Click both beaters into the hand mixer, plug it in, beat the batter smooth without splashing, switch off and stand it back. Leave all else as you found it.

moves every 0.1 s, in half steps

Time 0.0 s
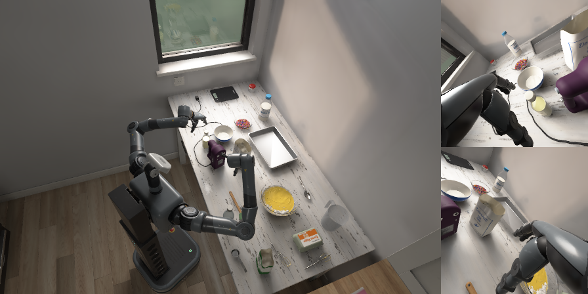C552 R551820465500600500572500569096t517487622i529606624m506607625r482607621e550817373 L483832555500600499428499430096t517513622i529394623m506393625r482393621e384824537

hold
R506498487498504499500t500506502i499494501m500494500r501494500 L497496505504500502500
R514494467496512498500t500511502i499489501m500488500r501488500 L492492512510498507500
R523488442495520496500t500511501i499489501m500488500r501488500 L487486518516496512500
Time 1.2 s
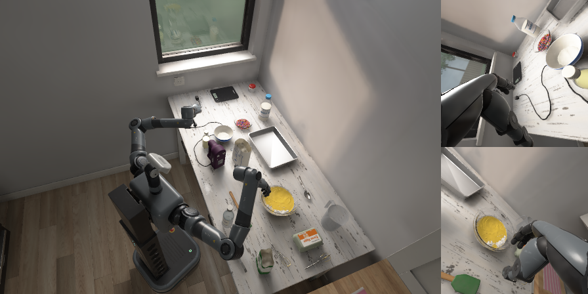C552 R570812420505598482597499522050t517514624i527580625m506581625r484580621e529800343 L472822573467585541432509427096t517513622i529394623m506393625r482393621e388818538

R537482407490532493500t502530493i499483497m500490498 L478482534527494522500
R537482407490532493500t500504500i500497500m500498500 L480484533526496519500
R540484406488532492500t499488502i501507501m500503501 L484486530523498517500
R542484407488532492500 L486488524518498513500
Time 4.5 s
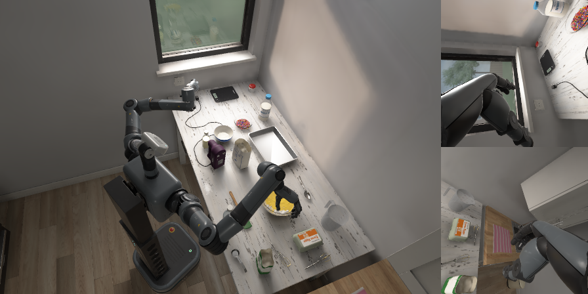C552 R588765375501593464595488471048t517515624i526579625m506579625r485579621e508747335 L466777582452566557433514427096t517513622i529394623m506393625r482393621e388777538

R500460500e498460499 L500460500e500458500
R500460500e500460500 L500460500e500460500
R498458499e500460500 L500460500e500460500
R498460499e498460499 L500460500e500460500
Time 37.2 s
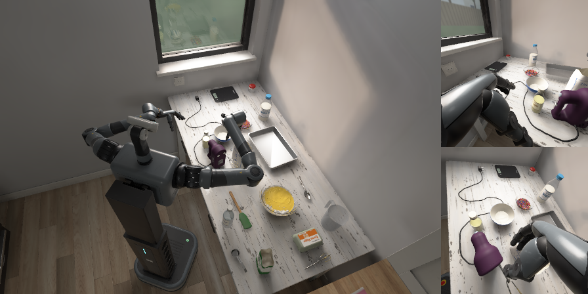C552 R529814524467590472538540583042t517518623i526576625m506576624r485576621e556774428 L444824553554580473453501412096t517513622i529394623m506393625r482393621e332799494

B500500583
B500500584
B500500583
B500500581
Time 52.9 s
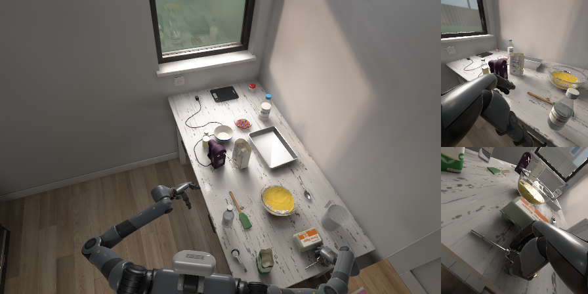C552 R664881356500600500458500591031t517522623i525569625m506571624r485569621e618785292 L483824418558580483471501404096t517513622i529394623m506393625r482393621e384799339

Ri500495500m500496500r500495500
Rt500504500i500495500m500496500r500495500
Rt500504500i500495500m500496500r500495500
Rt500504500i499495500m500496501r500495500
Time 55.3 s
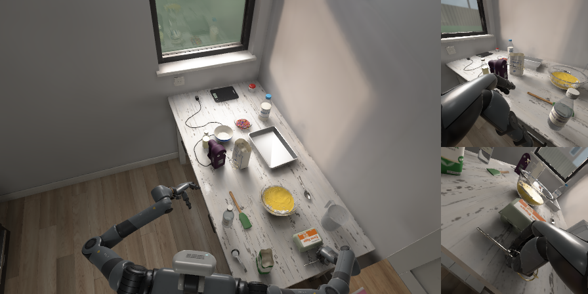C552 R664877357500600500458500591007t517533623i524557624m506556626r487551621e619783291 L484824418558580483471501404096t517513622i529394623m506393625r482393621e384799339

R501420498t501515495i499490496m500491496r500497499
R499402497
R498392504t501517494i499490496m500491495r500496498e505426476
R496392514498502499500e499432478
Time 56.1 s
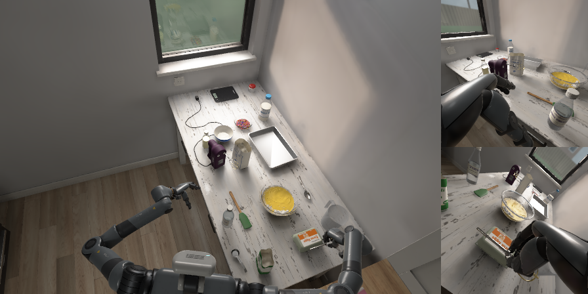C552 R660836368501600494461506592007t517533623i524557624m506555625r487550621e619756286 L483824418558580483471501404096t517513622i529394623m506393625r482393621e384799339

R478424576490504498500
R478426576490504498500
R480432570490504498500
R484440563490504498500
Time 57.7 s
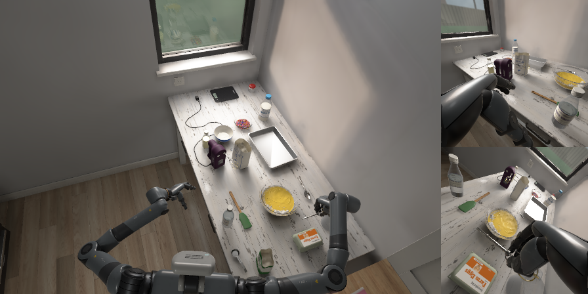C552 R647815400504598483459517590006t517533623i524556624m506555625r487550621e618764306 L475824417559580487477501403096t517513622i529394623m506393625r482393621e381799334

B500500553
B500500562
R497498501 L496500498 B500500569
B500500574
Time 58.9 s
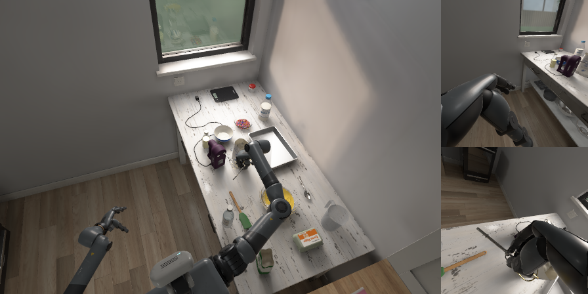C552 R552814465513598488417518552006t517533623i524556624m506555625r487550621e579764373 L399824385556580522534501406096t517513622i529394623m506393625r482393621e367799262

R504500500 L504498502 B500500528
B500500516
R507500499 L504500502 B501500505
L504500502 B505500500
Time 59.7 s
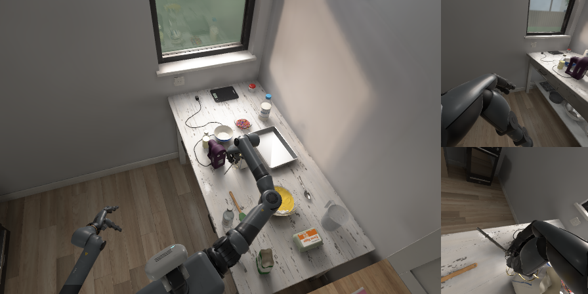C552 R537814476513598489414517548006t517533623i524556624m506555625r487550621e570764384 L389824388555580525539502408096t517513622i529394623m506393625r482393621e364799262

B538500500
B543500500
Rt502522492m500487493r500499500 B548500500
B553500500
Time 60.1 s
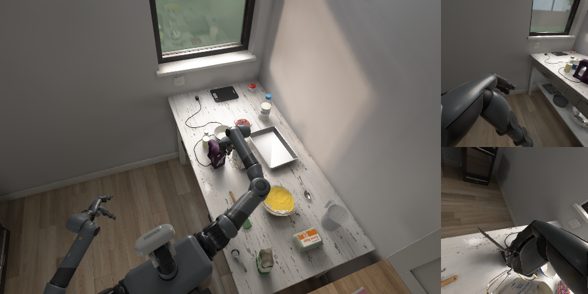C552 R526814492513598489414517548006t517533623i524556624m506555625r487551621e559764399 L378824404555580525539502408096t517513622i529394623m506393625r482393621e354799277

B558500501
Rr500497499 B561500501
B564500501
B567500500
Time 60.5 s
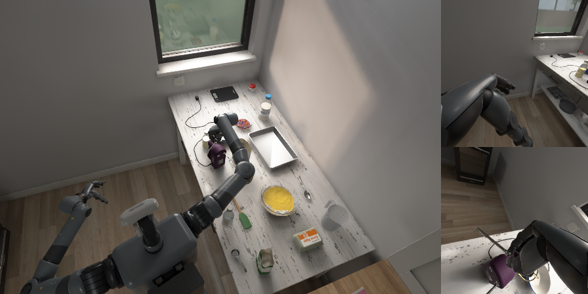C552 R510814514514598489414517548006t517533623i524556624m506555625r487551621e544764421 L362824426555580525540501408096t517513622i529394623m506393625r482393621e339799298

B569500500
B569500500
B570500500
B570500500
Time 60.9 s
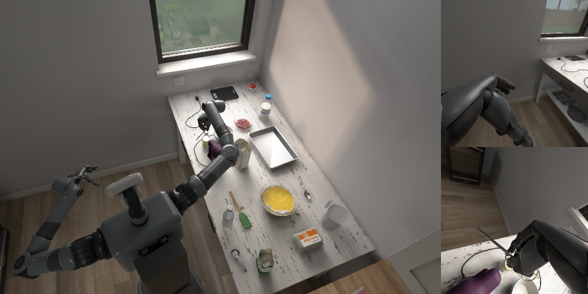C552 R493814539514598489414517548006t517533623i524556624m506555625r487551621e527764446 L344824451555580525540501408096t517513622i529394623m506393625r482393621e321799323

B568500500
B567500500
B565500500
B562500501
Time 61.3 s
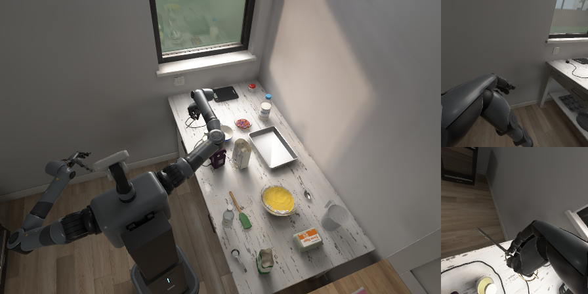C552 R476814563514598489414517548006t517533623i524556624m506555625r487551621e510764470 L328824475555580525540501408096t517513622i529394623m506393625r482393621e305799347

B558500501
Rm500486492 B554500500
B549500500
B544500500
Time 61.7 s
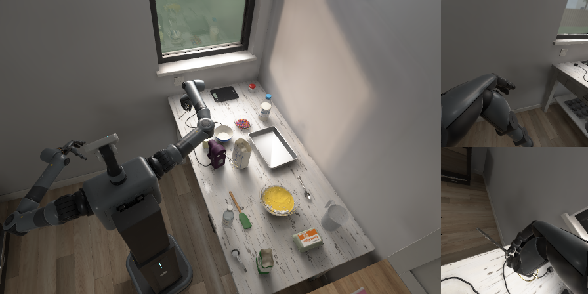C552 R463814582514598489414518547006t517533623i524556624m506555625r487551621e496764490 L314824494555580525540501408096t517513622i529394623m506393625r482393621e291799367

B538500500
B533500500
B527500500
R502498496 B520500500
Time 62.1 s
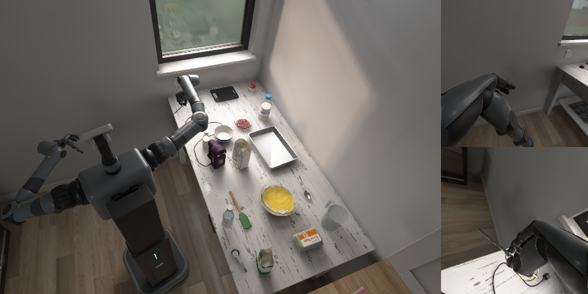C552 R455815593514598489414518547006t517533623i524556624m506555625r487551621e488764502 L306824505555580525540501408096t517513622i529394623m506393625r482393621e282799379

B513500500
hold
B501500498
B500500492
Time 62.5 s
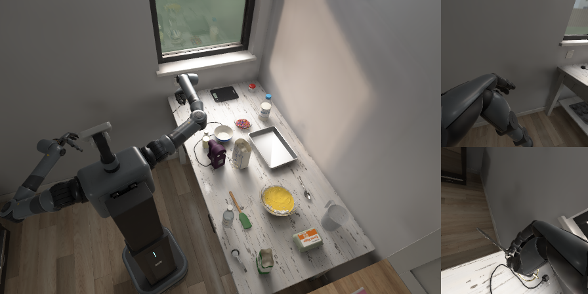C552 R454814595514598489414517548006t517533623i524556624m506555625r487551621e486764504 L306824506555580525539501408096t517513622i529394623m506393625r482393621e280799382

B500500483
B500500474
R503502504 B500500468
L503500504 B500500461
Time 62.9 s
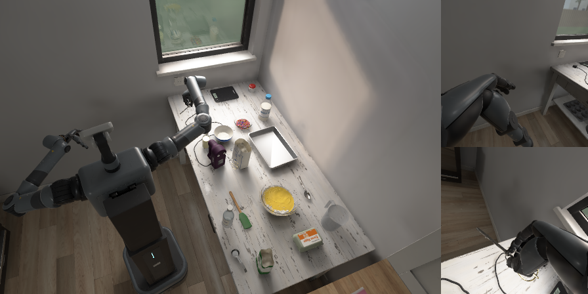C552 R469814590513598488418518554006t517533623i524556624m506555625r487551621e492764499 L314824514557580520532501405096t517513622i529394623m506393625r482393621e279799390

R504500497 B500500455
B500500448
R502498496 B500500443
L503500499 B500500438
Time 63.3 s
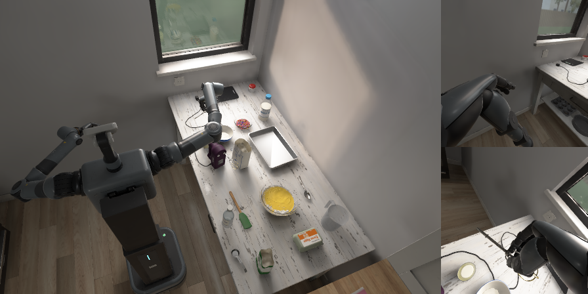C552 R499814576511598486428517567006t517533623i524556624m506555625r487551621e506764484 L333824527559580511517501401096t517513622i529394623m506393625r482393621e279799409

R502500501500502500500 B500500433
B500500428
B500500424
R502498496 B500500421
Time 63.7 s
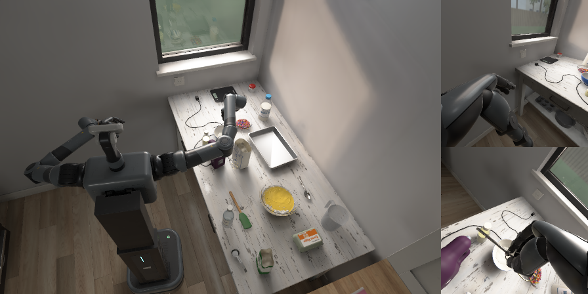C552 R535814552507598484445517581006t517533623i524556624m506555625r487551621e521764460 L362824539560580498495501400096t517513622i529394623m506393625r482393621e283799435

B500500419
L500498500 B500500417
B500500416
Rt501521493m500485491 B500500415
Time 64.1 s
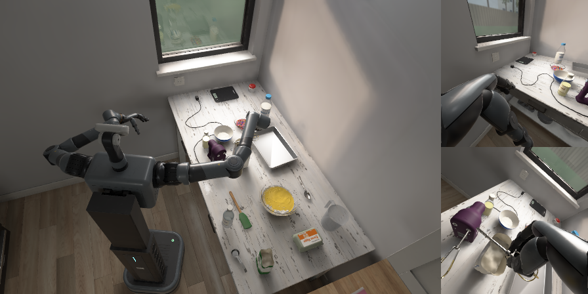C552 R567814514503598483467517593006t517533623i524556624m506555625r487550621e531763429 L397824545558580483470501405096t517513622i529394623m506393625r482393621e295799464

B500500416
B500500417
B500500418
B500500421
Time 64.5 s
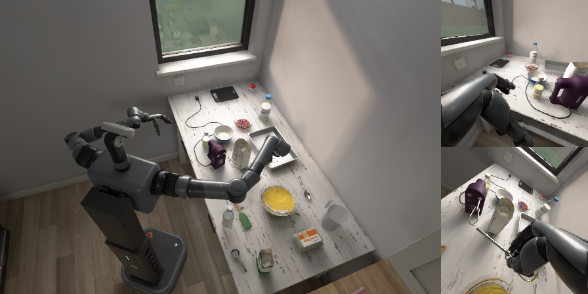C552 R590814470499598482490517598006t517532623i524556624m506555625r487550621e534763396 L433824542552580469447501415096t517513622i529394623m506393625r482393621e313799488

L498500499 B500500424
B500500428
B500500433
B500500438
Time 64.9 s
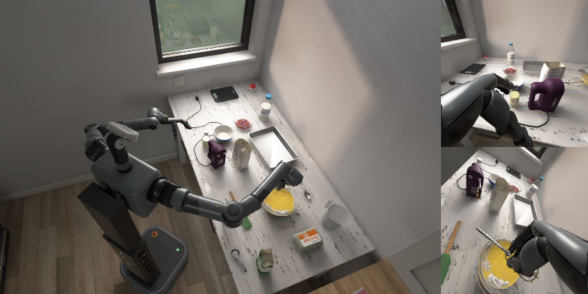C552 R600814429495598483511517598006t517532623i524556624m506555625r487550621e529763368 L461824532544580459431501428096t517513622i529394623m506393625r482393621e334799506

B500500443
R499498502 L497500501 B500500449
R498500504 B500500456
R498500504 B500500463
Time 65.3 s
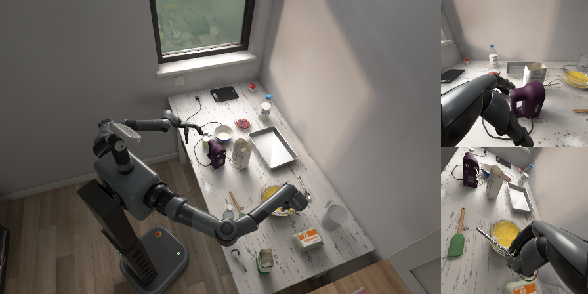C552 R601814399492598484526517595006t517532623i524556624m506555625r487550621e522764348 L480824522537580453421501439096t517513622i529394623m506393625r482393621e351799515

L497500501 B500500469
B500500476
R499498502 B500500484
R498498504500498500500 L496500503 B500500492
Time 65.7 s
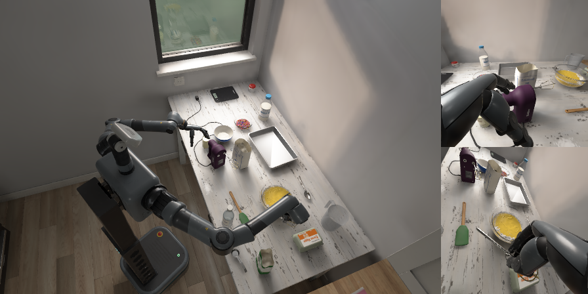C552 R601814387491598485532517593006t517532623i524556624m506555625r487550621e518764339 L487824517534580451417501444096t517513622i529394623m506393625r482393621e360799519

hold
hold
hold
L500498500
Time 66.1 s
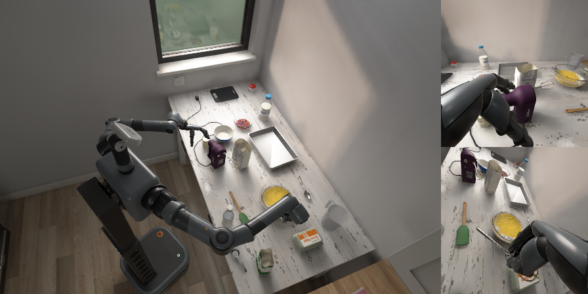C552 R600814387491598485531517593006t517532623i524556624m506555625r487550621e517764339 L487824517534580450417501445096t517513622i529394623m506393625r482393621e360799519

hold
hold
hold
hold
R484504519503502499500 L517504510
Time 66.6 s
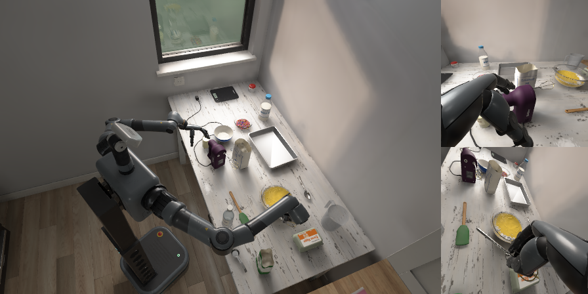C552 R601814387491598485531517593006t517532623i524556624m506555625r487550621e517764339 L487824517534580451417501444096t517513622i529394623m506393625r482393621e360799519

R469510538505504498500 L541510521
R454518556507508494500 L560516533
R445520569510508494500 L572518540499500502500
R437524578511508496500t502521493i499488495m500484490 L572518540
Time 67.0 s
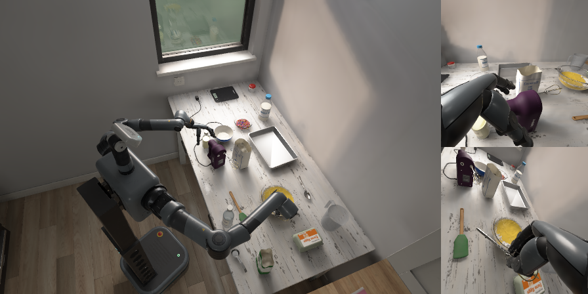C552 R592818398494599490536512593006t517532623i524556624m506555625r487550621e513758334 L499827524534580450417500445096t517513622i529394623m506393625r482393621e373801521

R433522581511510496500 L564516537
R433524581511510494500 L550512530500500500500
R434524579511510494500 L535508521
R434524579511510494500 L517504510
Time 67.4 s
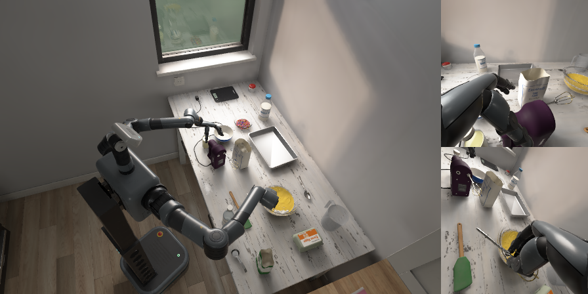C552 R578823416498600497543503590006t517532623i524556624m506555625r487550621e510752332 L510830530533580449416500446096t517513622i529394623m506393625r482393621e386800521

R437522578511510494500
R436522580511508494500
R435522582512508493500
R435524582514510493500
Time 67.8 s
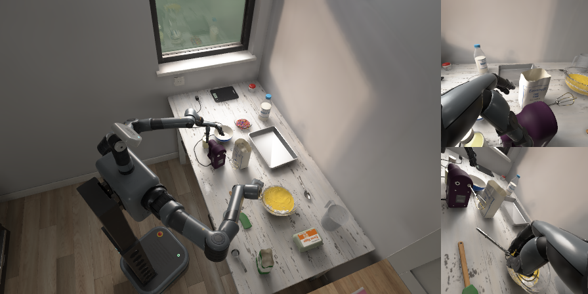C552 R566828432502600504548496588006t517532623i524556624m506555625r487550621e512759332 L511830530533580450416500445096t517513622i529394623m506393625r482393621e386800521

R438526581515514492500
R442526581518516491500
R442528581520516490500
R444528582522518486500 L500500500
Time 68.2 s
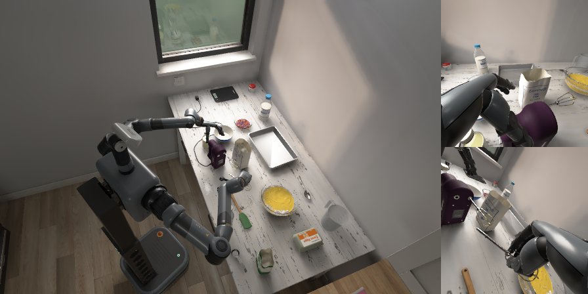C552 R551834452509598517557481580006t517532623i524556624m506555625r487550621e513785336 L511830530533580450416500445096t517513622i529394623m506393625r482393621e386800521

R446530583522520486500
R451530576521520488500
R455528567519516487500
R465522552516512490500e465568546
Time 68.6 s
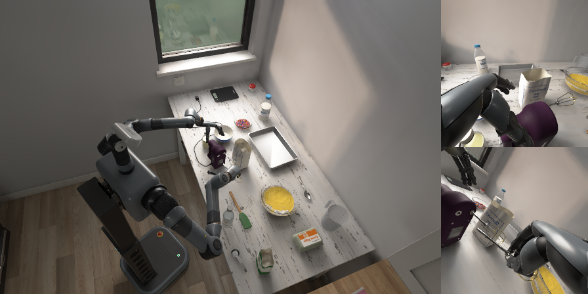C552 R541840468520594528565466568007t517532623i524556624m506555625r487550621e505812349 L511830531533580450416500445096t517513622i529394623m506393625r482393621e386800521

R475516535512510493500e476544533
R488506516e487522518
R497502505
hold
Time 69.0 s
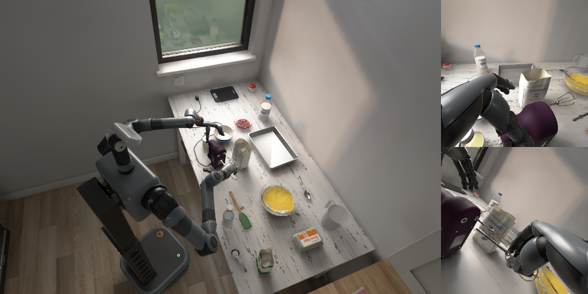C552 R537843475526591533567458562007t517532623i524556624m506555625r487550621e502818353 L511830531533580450416500445096t517513622i529394623m506393625r482393621e386800521

hold
R499506511t503526490i499485494m500482488 L504514486
R500512524t506540480i498478489m500478485r500496498 L509530476
R502516529t506541478i498476487 L513542468
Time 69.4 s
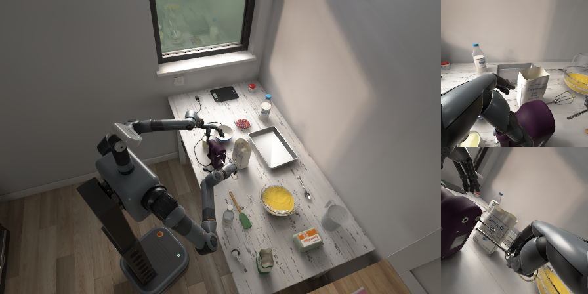C552 R537844476526591533567458562006t517532623i524556624m506555625r487550621e502819356 L512832528533580450416500445096t517513622i529394623m506393625r482393621e387802519

R501516527498498499500t506543477i498475487m500476484r500495498 L515544467498498499500
R501508516r500496498 L514538469
L512532475
L510530478
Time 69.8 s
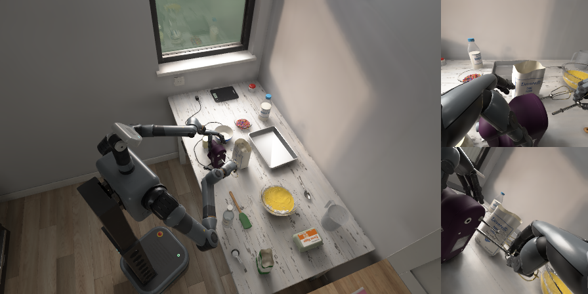C552 R537846481526591533566459563006t517533623i524556624m506555625r487550621e502820360 L515841522534579449417500444096t517513622i529394623m506393625r482393621e389807516

L511530481t500497501i500503501m500503500r500503500
L511528481t500492502i499508502m500508500r501509500
L509526485t500489502i499511501m500512500r501512500
L507514490t500489501i499512500m500512500r501512500
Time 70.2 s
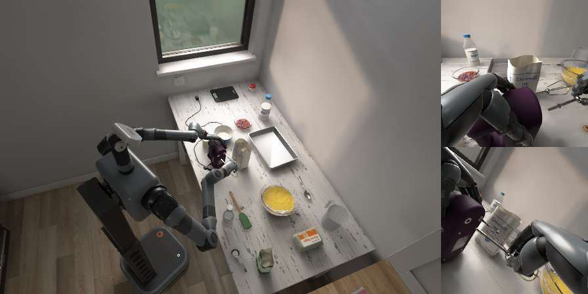C552 R537846481526591533566458563006t517533623i524556624m506555625r487550621e502820360 L518847518534579449417500444091t517508623i528402625m506400625r483401621e391810514

Lt500499501i499510500m500512500r501512500
Lt500490502i500503501m500502500r500504500
Lt501469502i499513502m500506500
R500500500 Lt502446497i498523501m500510500r500498500
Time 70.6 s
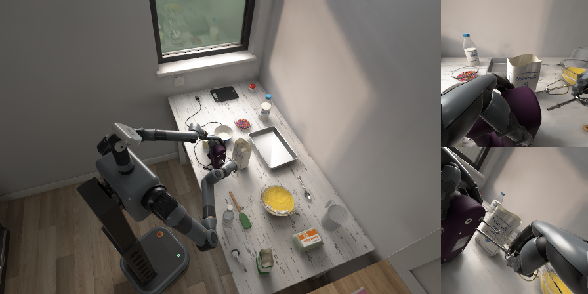C552 R537846481526591533566458563006t517533623i524556624m506555625r487550621e502820360 L518848517534579449417500444084t517506623i528406625m506405625r484410621e391810513

Lt503443493i498529499m500515499
Li498531499m500518499r501509500
hold
L504504502i498532499
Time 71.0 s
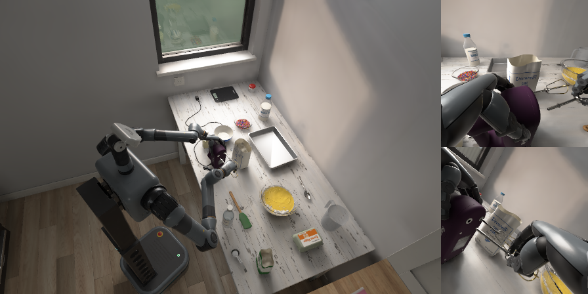C552 R537846481526591533566458563006t517533623i524556624m506555625r487550621e502820360 L517848517534579449417500444081t516502624i528405625m506404625r483409621e391810513

hold
Rt507542478m500475483
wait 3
R504502502
hold
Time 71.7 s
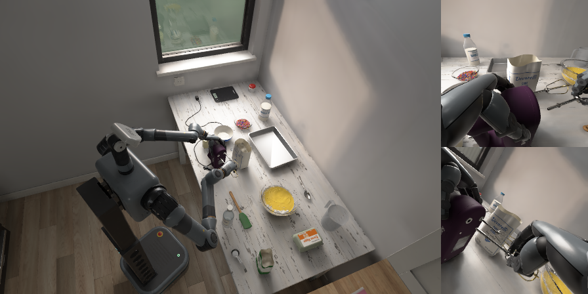C552 R537846481526591533566458563006t517533623i524556624m506555625r487550621e502820360 L517848517534579449417500444081t516502624i528405625m506404625r484410621e391810513

R504502502
hold
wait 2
R494500508500504500500
R487500518500508500500
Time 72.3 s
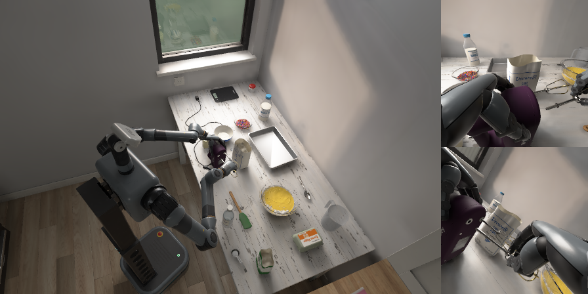C552 R536846482527591532567458561006t517533623i524556624m506555625r487550621e502821361 L518848517534579449417500444081t516502624i528405625m506404625r484410621e391810513

R485498522501506498500
R486498520501504498500
R491500515500504500500m500475482r500497499
R493502514
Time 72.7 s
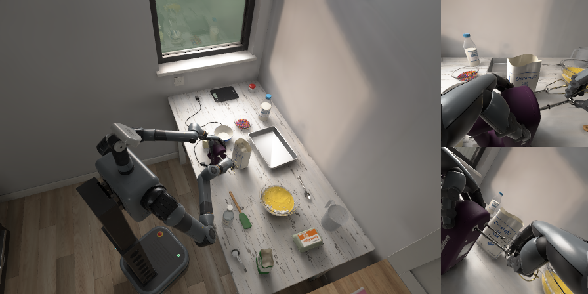C552 R533846486529590532569458559006t517533623i524556624m506555625r487550621e500824366 L517848517534579449417500444081t516502624i528405625m506404625r484410621e391810513

R493502514 Lt505447493m500518498
R493500514
R498500510
R500502504
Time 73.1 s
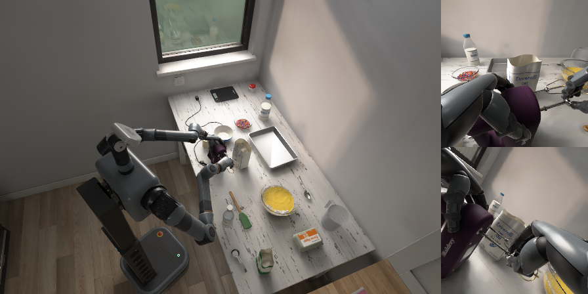C552 R532846488528590532569458559006t516533623i524555624m506555625r487551621e500824368 L518848517534579449417500444081t517502624i528405625m506404625r484410621e391810513

hold
Rr500495498
R501500503
R497500507
R493500514
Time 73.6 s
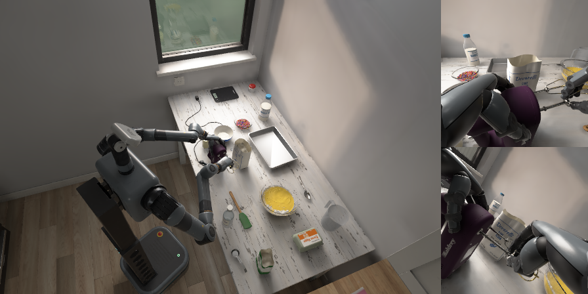C552 R531846488529590532569458559006t516533623i524555624m506555625r487551621e500825369 L518848517534579449417500444081t517502624i528405625m506404625r484410621e391810513

R489500519 L504504497
R487500523e502500519
R489500524 L506504496
R487500523t509542478r500493497 L507504494500500500500
